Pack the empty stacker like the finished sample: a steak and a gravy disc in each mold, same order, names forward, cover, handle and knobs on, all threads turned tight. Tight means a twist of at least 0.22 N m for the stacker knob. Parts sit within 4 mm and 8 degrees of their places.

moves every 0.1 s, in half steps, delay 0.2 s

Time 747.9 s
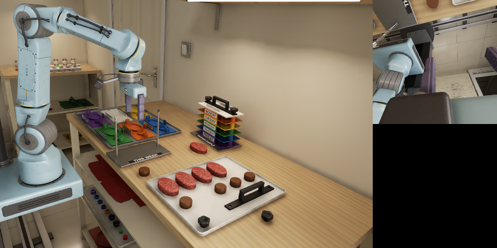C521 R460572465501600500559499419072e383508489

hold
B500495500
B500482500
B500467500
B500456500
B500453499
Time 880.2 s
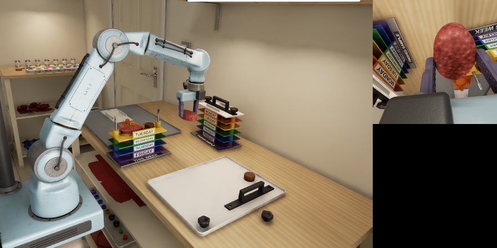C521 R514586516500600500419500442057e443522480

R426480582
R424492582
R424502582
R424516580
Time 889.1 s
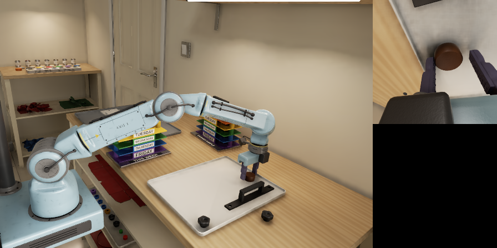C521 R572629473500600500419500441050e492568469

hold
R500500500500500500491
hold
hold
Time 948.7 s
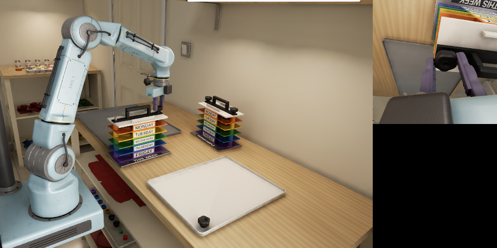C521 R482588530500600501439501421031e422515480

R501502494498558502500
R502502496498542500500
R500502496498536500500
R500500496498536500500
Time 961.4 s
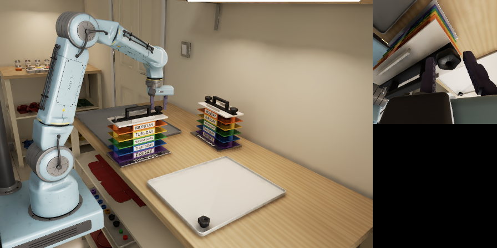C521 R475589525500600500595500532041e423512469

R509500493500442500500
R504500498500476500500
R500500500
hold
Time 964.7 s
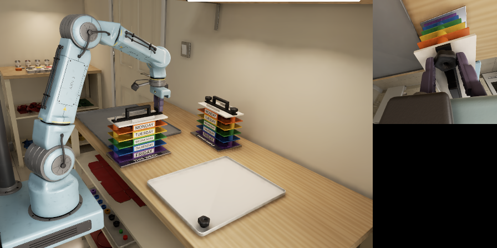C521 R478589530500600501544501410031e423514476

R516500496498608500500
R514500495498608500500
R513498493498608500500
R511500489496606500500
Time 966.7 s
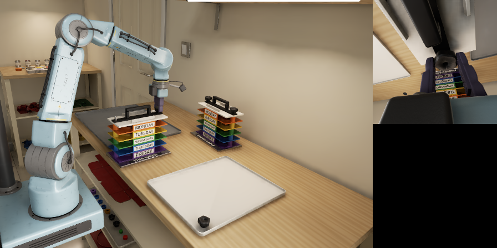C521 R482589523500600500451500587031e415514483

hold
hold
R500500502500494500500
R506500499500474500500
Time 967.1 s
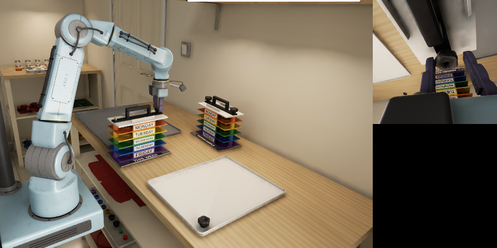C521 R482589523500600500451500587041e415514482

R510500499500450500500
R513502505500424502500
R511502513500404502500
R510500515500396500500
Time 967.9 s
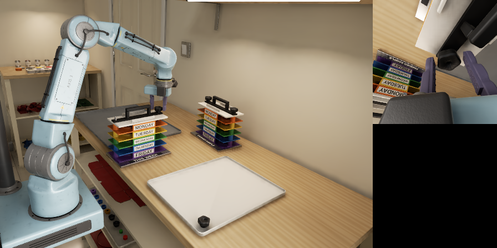C521 R485589526500600500401500512041e420515482

R489500515500390502500
R487500513502392500500
R483498512502388500500
R483500508500390500500
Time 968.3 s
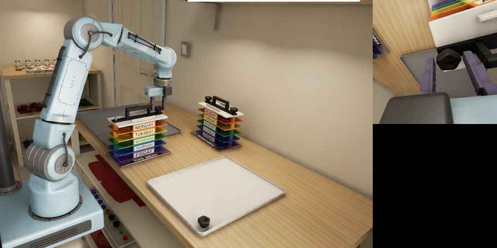C521 R484589530500600500423500436041e423515481

R482502504500390500500
R482500500500392500500
R482500498500392500500
R483500494500392500500
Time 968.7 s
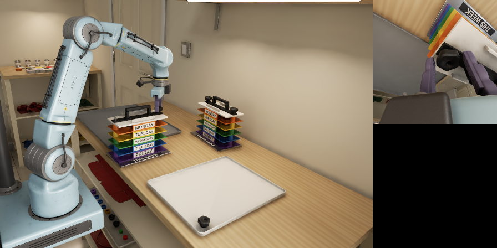C521 R480589532500600500496500400041e424514478

R485500489500398502500
R487498487500400502500
R490500485502400500500
R492500483502400500500
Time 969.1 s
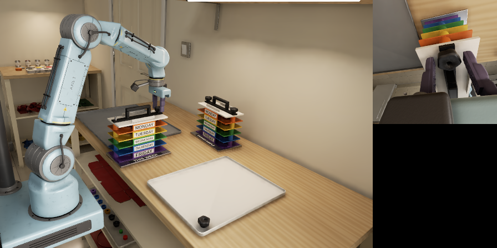C521 R476589530500600500569500428041e423513474

R496500482500398500500
R500500484500402500500
R502500484502402500500
R507500485502402500500
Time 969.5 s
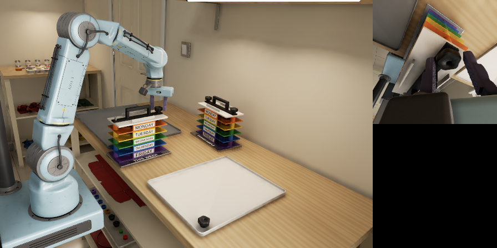C521 R475589527500600500600500495041e423512470

R509500487500404500500
R509500491500428500500
R504500496500468500500
hold
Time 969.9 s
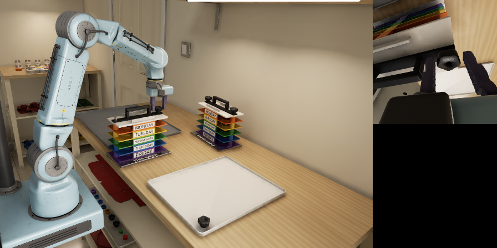C521 R476589524500600500578500563041e424512468

R500500500
hold
hold
R502500504500502502460
R504500504
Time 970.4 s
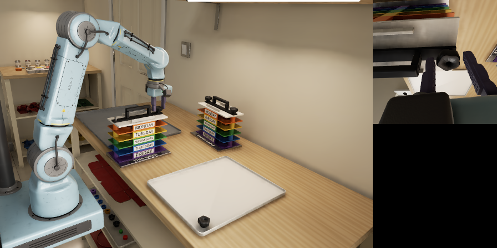C521 R476589523500600500568500573041e424512467

R504500502500500500500
hold
hold
R496498502500524500500
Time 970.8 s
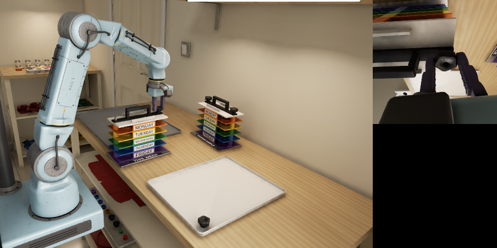C521 R477589524500600500568500573031e425512468

R493498507500564500500e489500511
R493498509498588498500
R495498511498596498500
R497498512498600500500
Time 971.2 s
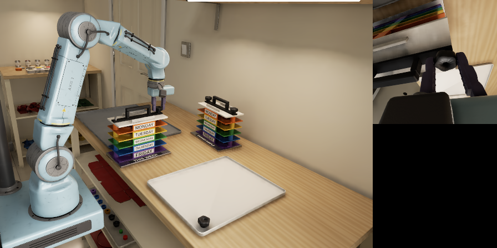C521 R476589525500600500587500549031e424512469

R499498514498600500500
R501498514498598500500
R503498514498602500500
R507498511498604500500
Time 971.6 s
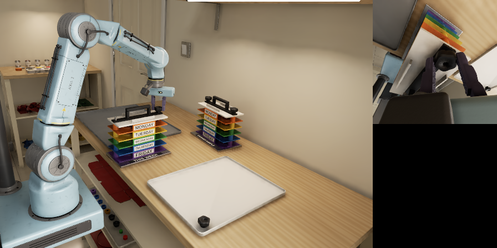C521 R476589528500600501597500477031e423512471

R509500511498606500500
R511500509498606500500
R513500507498604500500
R514500503498606500500
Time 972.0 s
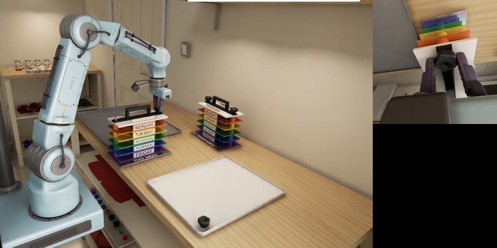C521 R478589530500600501554501416031e423513475

R514500501498608500500
R516500496498612500500
R514500495496612500500
R513500491496608500500
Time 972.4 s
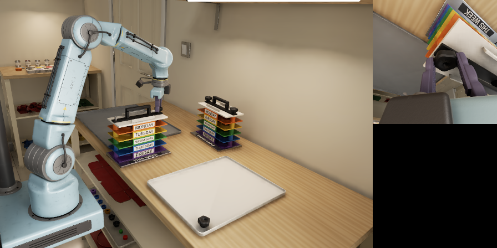C521 R481589531500600501476501403031e423514478

R511498489498608500500
R509498489498602500500
R505500487498592502500
R503500490498582502500
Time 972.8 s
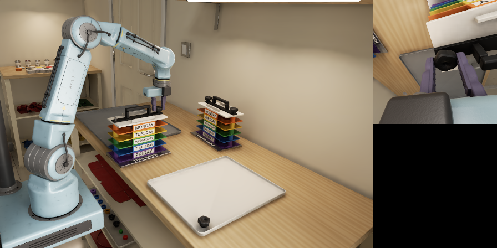C521 R483589529501600501413501450031e422515480

R501500490498574502500
R499498490498574500500
R499498490500572500500
R499498492500556500500
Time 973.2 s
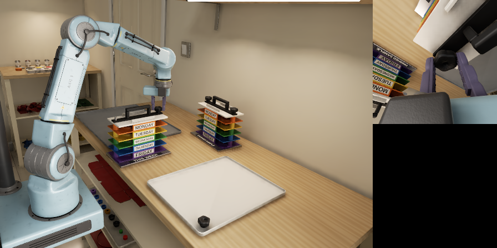C521 R484589526500600500400500507031e420515482

R499498494500536500500
R500498496500526500500
R498498496500526500500
R498498496500526500500
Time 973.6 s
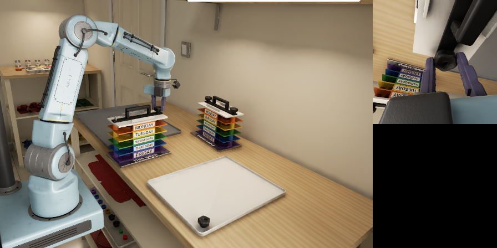C521 R483589525500600500409500542031e419515482

R498498496500528500500
R497498494500542500500
R495498492500558500500
R495498494500546500500
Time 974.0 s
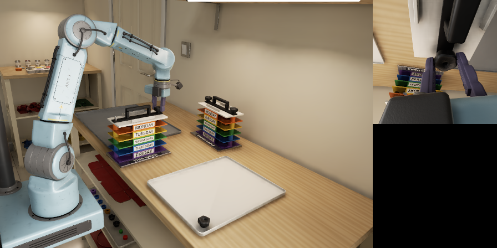C521 R483589524500600500420500560031e418515482

R498498496500524500500
R498498498500510500500
R500498498500506500500
R500498498500506502500
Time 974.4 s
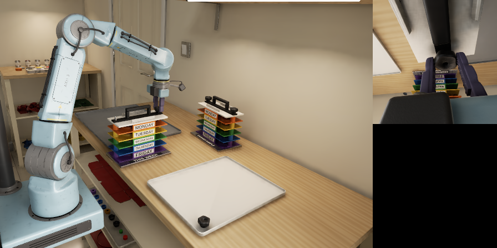C521 R482589524500600500438500578031e416514482

R500498498500506502500
R500498498500506500500
hold
hold
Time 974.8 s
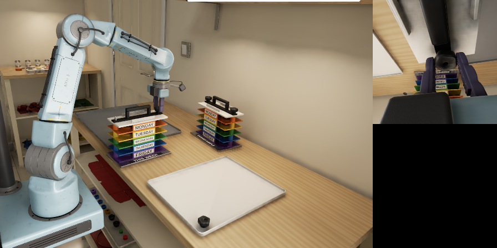C521 R482589524500600500440500580031e416514482

R500498498500502500510
hold
hold
hold
hold
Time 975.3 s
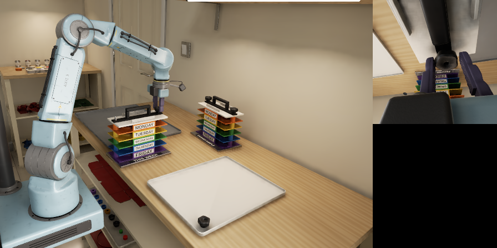C521 R482589523500600501441500581040e416514482

hold
R502500500
R502490498
R502452498
R502420496500496500500
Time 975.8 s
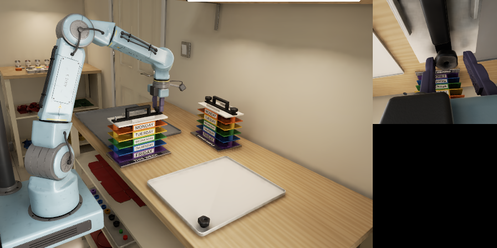C521 R482589523500600500441500581041e416514482

R502434478500470500500
R504468455500444502500
R504488443500432502500
R505494445500430500500
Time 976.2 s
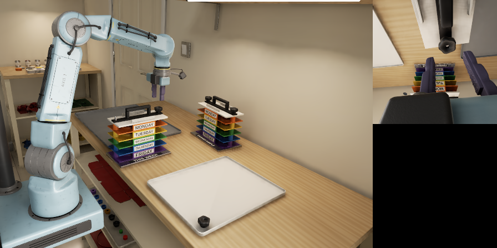C521 R483576520500600500429500571041e415513477

R505500445500428500500
R504504443500428500500
R504510443500428500500
R504516441500430500500
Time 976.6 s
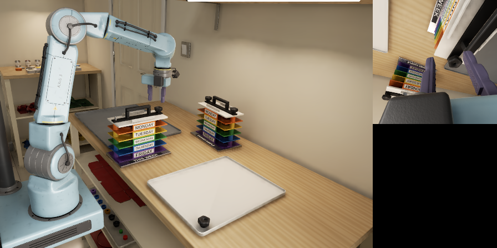C521 R484576507500600501403500526041e415510468

R506524441500428500500
R504528443500430500500
R504532443500428500500
R504536443500428500500
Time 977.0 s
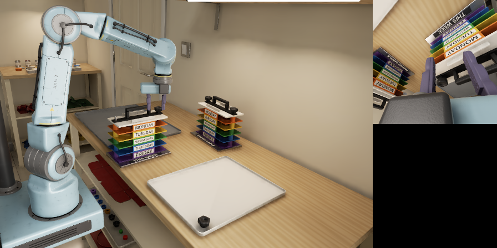C521 R485580495500600501404500472041e414509461

R505538445498428500500
R505540447498430500500
R505544445500430500500
R504550443500430500500
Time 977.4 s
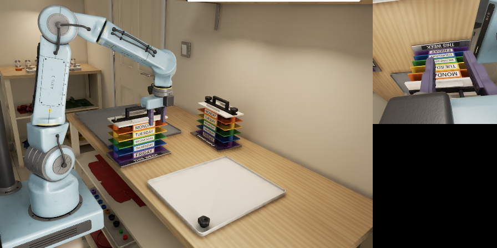C521 R486588483500600500432500427041e414508457

R504558441500428500500
R504564441500428500500
R504566441500428500500
R504568443500430500500e538510522
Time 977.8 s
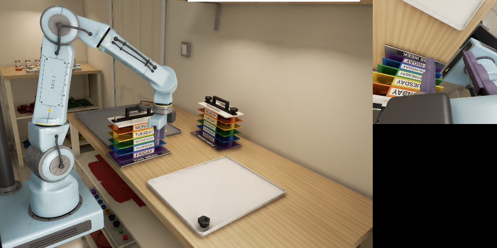C521 R487600470500600500478500402041e417509457

R505570445500430500500
R505570445500430500500
R503560449500438500500
R502550460500448500500
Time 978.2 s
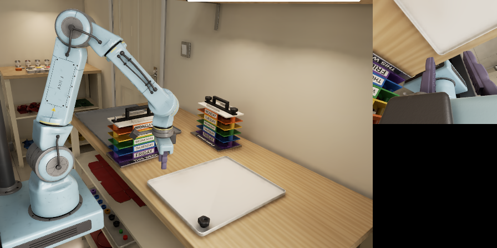C521 R488615458500600500531501405041e425511461

R502528478500470498500
hold
hold
R500500500500500500500
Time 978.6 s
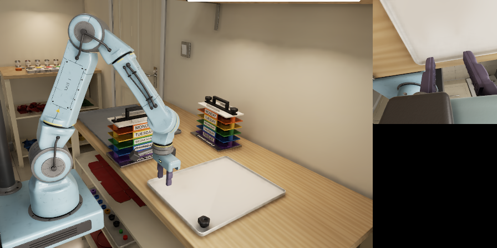C521 R489624451500600500558500419041e434513461

R500500498
hold
B500499500
B500493500
B500481500
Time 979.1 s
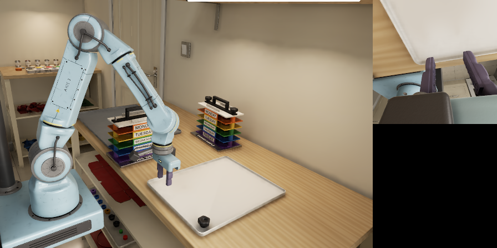C521 R489623451500600500559500419041e434513461

B500467499
B500454499
B500446499
B501441499
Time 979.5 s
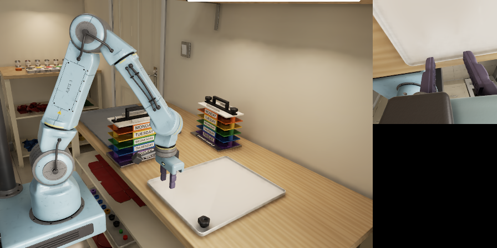C521 R493623445500600500558500419041e438513455

B501441499
B500444499
B500453499
B500463499
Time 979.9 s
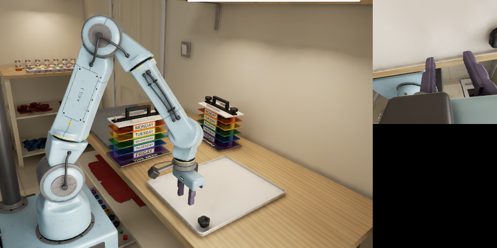C521 R508624425500600500558500419041e453513435

B500475499
B500489499
hold
hold
